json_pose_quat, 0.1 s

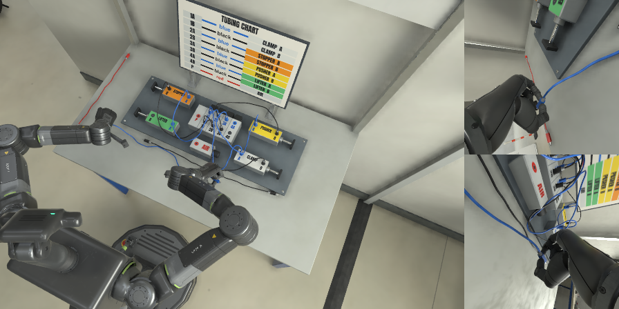R 479 -232 874, -8 -58 -81, 100 -2 -8, 2, tips 18 34 106, 19 57 108, 7 45 62, -10 44 55, -22 42 51. L 512 333 874, -7 60 -80, -100 -10 2, 1, tips 18 -35 106, 18 -57 107, 7 -45 62, -10 -43 56, -22 -42 50. Base. Camera 184 -425 2094, 33 15 -93, 42 -91 0
{"right": {"position": [0.479, -0.232, 0.874], "rotation": [0.187, 0.672, 0.674, -0.244], "gripper": 0.002, "thumb": [0.018, 0.034, 0.106], "index": [0.019, 0.057, 0.108], "middle": [0.007, 0.045, 0.062], "ring": [-0.010, 0.044, 0.055], "little": [-0.022, 0.042, 0.051]}, "left": {"position": [0.512, 0.333, 0.874], "rotation": [0.207, -0.700, 0.640, 0.241], "gripper": 0.001, "thumb": [0.018, -0.035, 0.106], "index": [0.018, -0.057, 0.107], "middle": [0.007, -0.045, 0.062], "ring": [-0.010, -0.043, 0.056], "little": [-0.022, -0.042, 0.050]}, "base": [0.000, 0.000, 0.000]}

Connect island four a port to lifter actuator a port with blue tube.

{"right": {"position": [0.492, -0.227, 0.898], "rotation": [0.140, 0.694, 0.683, -0.181], "gripper": 0.000, "thumb": [0.019, 0.041, 0.103], "index": [0.020, 0.051, 0.104], "middle": [0.007, 0.046, 0.062], "ring": [-0.010, 0.043, 0.055]}, "left": {"position": [0.521, 0.311, 0.896], "rotation": [0.182, -0.747, 0.613, 0.184], "gripper": 0.000, "thumb": [0.019, -0.041, 0.103], "index": [0.020, -0.051, 0.104]}}
